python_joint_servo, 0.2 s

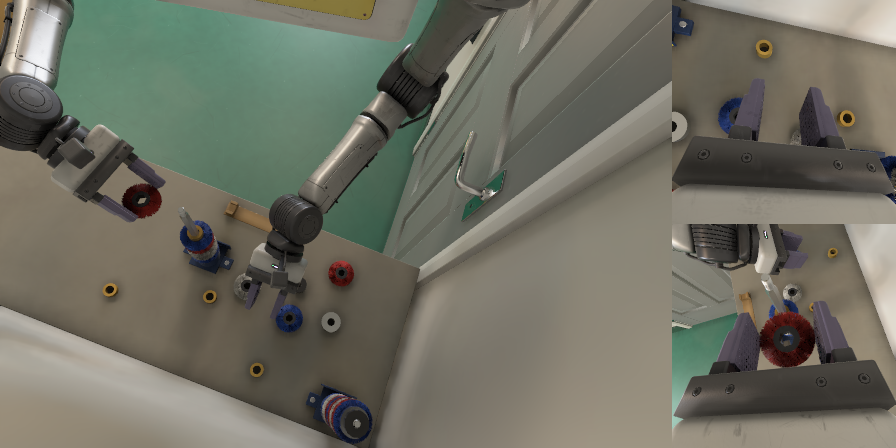R joints -37 24 3 136 68 -64 119, 235 -182 265, 32 77 -55, 92 -38 0, 55. L joints -18 1 -33 95 136 28 42, 346 12 90, 81 -22 -54, -26 -97 1, 38. Torso joints 562. Base. Camera 459 55 841, -36 9 -93, -9 99 13
right.servo_j([-0.639, 0.420, 0.057, 2.375, 1.194, -1.121, 2.081])
right.gripper.move(0.055)
left.servo_j([-0.322, 0.024, -0.570, 1.663, 2.378, 0.480, 0.737])
left.gripper.move(0.038)
torso.move(0.562)
base.move(0.000, 0.000, 0.000)

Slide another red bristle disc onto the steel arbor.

right.servo_j([-0.631, 0.411, 0.039, 2.469, 1.140, -1.158, 2.180])
right.gripper.move(0.052)
left.servo_j([-0.203, 0.020, -0.555, 1.536, 2.428, 0.454, 0.747])
